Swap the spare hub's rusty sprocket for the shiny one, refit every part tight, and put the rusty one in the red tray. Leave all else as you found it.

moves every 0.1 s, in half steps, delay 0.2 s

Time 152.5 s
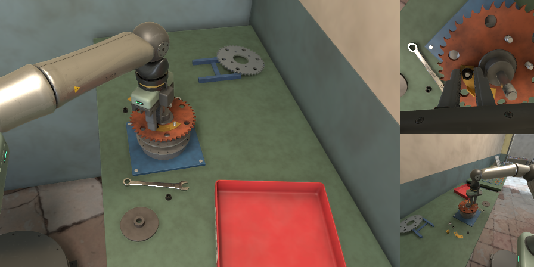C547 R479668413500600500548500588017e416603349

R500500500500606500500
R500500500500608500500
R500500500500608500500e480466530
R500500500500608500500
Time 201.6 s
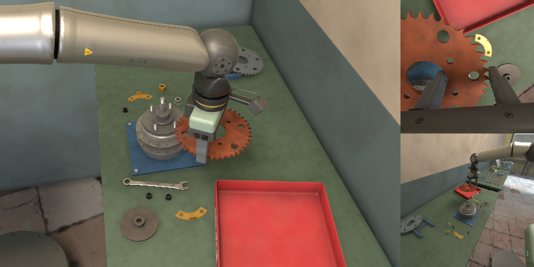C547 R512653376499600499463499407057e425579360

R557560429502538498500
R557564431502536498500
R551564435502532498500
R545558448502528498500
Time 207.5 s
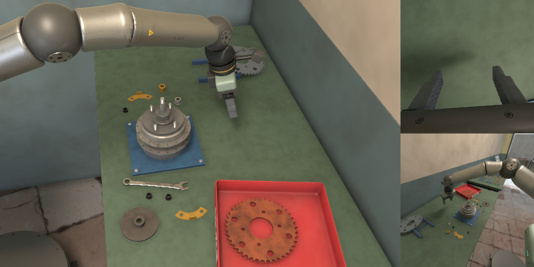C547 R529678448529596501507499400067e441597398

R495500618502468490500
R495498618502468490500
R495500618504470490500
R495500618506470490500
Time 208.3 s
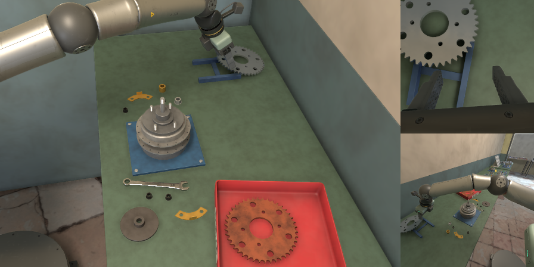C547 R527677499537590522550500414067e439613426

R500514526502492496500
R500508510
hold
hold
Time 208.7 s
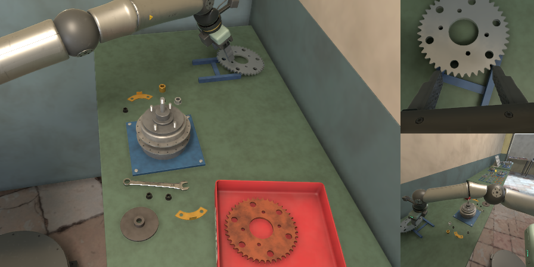C547 R527680506537589525556500417067e437619432

hold
hold
R504500502502500498460
R508500506504500496460
R516500512506500492460
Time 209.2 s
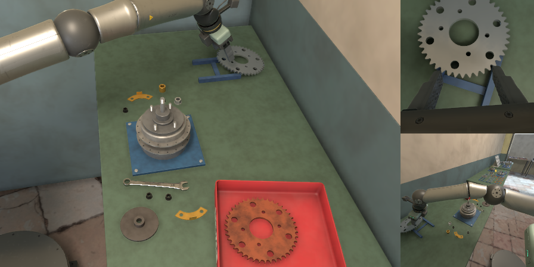C547 R527680506538589526556500417046e438619431

R524500518508500488473
R530504524510500484500
R536508526512500482500
R538514528514500480500
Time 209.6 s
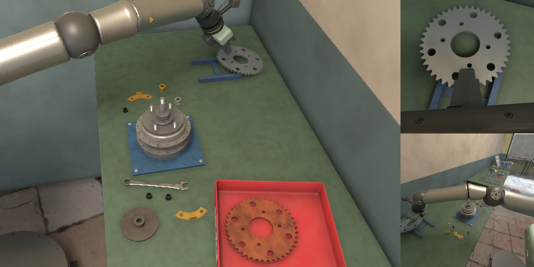C547 R532680510545584531556500417000e437622433

R536520526516500478500
R530524522514500480500
R526528516512500484500
R516532512508500488500
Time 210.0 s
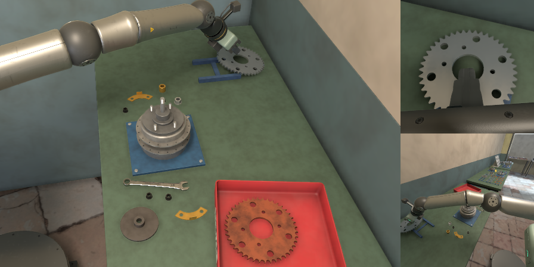C547 R540684515557572539556500417000e437630436

R508528506504500492500
R504522502
R502518502
R500514500
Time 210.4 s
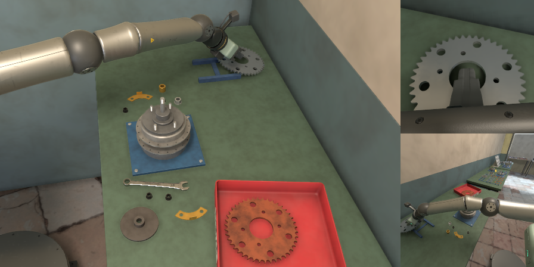C547 R542690517561567542556500417000e436636437

R498508500
R500504500
hold
R500500500502500500500
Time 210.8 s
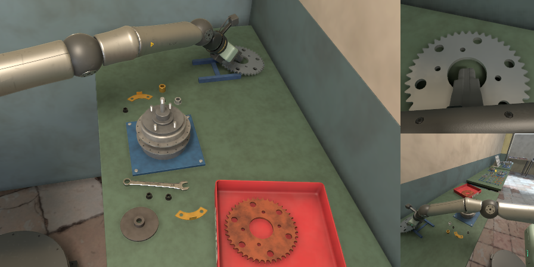C547 R542692517561567542556500417000e436638438

hold
hold
R498500502
hold
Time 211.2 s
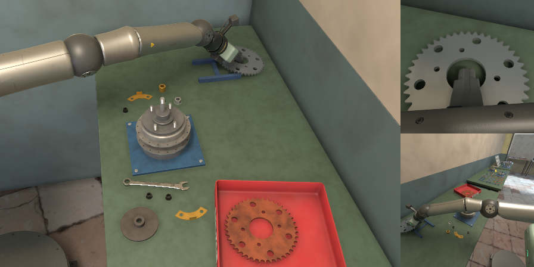C547 R542692517561567542556501417000e436637437

R500500500498500500500
R498500498498500502500
R492500498496500506500
R488500494494500508500
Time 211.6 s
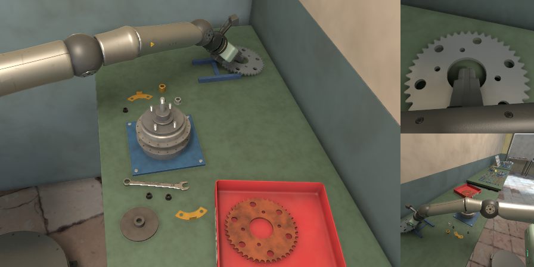C547 R542692517561568542556500417000e436637437

R480502492492500512500
R476500486490500514500
R470502486488500518500
R464506484486500520500
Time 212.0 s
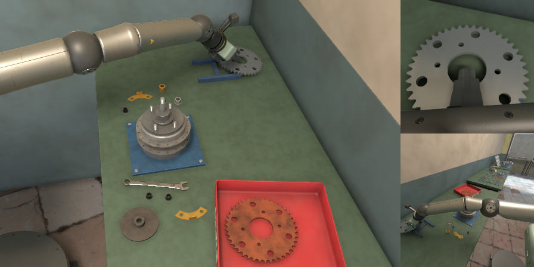C547 R538692515555574538556500417000e436634437

R462506484484500520500
R464502482486500520500
R460502484486500520500
R462504482486500520500
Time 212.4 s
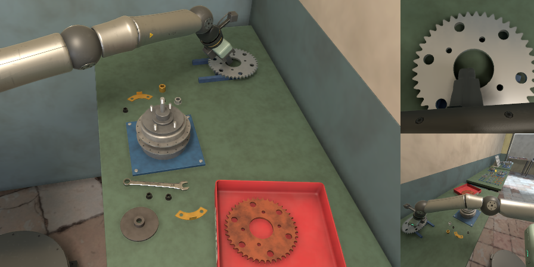C547 R531693512543585529556500417000e436631437

R462504484488500520500
R462504482488500518500
R462504482488500518500e500496496
R464504482488500518500e498506502
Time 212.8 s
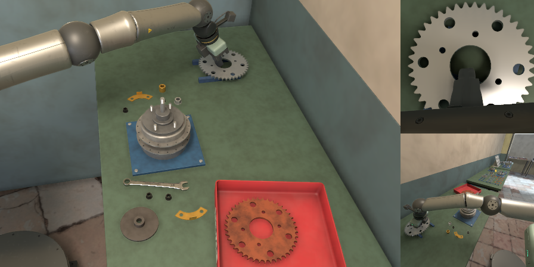C547 R522693508530593521556500417000e435629438

R464504482488500518500
R462502482488500516500
R464502484488500514500
R470502484490500514500
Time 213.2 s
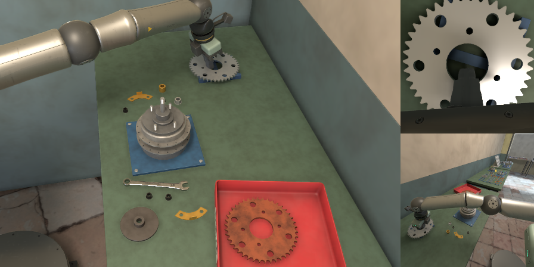C547 R514693504518598513556500417000e435628438

R474502488492500512500
R478502490494500510500
R484500492496500508500
R490500496496500504500
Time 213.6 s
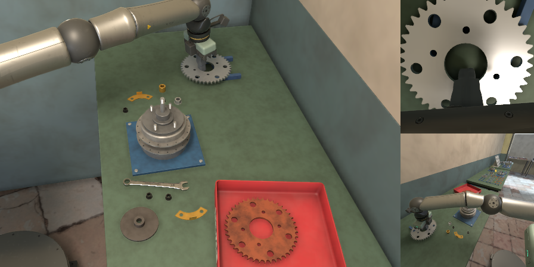C547 R509694501509599506556500417000e435628439

R496500498
hold
hold
hold
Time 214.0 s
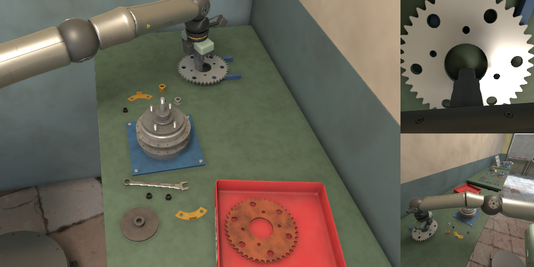C547 R507694501507600505556500417000e435628439

hold
R500488500
R500474500
R500456498500508502500
R498444494500518502500
R496452490498534502500
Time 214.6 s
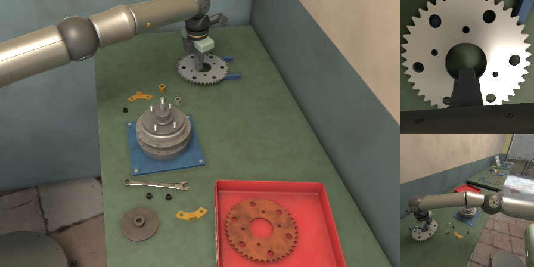C547 R507690501507600505555500417000e434626440

R494468484498552504540
R490488486498568506540
R490496480498576506540
R490500480500580506531
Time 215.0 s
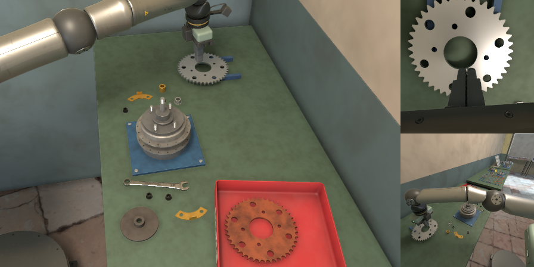C547 R506681499506600502527500404031e434621438

R490500480500580504500e512480472
R490500482500572504500e510484474
R492500486502562504500e506482480
R494500490502544504500e504486486
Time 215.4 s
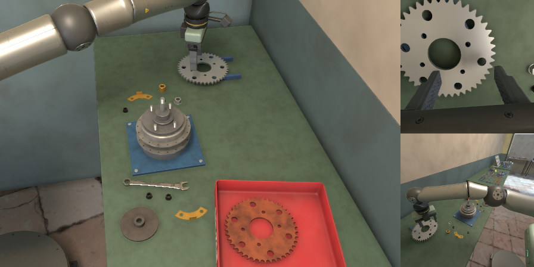C547 R504681494502600499468500405071e436617433

R498498494502526502500
R498500498500512502500
hold
R500502500500500500500
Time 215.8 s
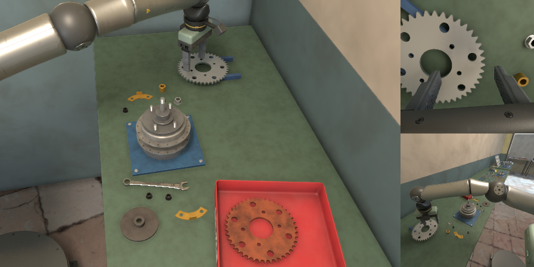C547 R503681492500600500442500418071e437614431

hold
R500500500
hold
hold
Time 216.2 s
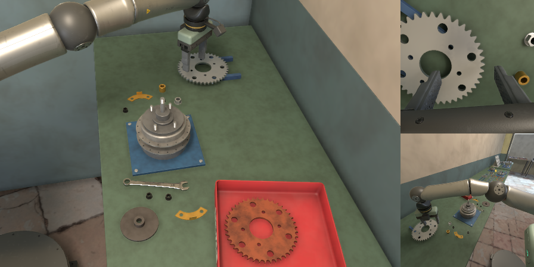C547 R503681492500600500442500419071e437614431

hold
R498502500
hold
R500500500
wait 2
R500508500
R500518500
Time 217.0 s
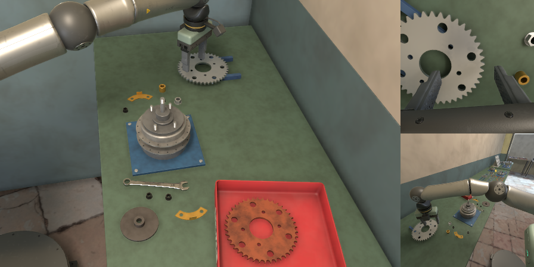C547 R503681492500600500442500419071e437614431

R500528500
R500534500
R500538500
R500536500
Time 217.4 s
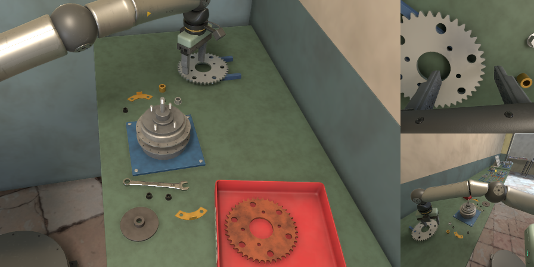C547 R503686492500600500442500419071e437616431

R500530500
R500520500
hold
R500502500500500498460
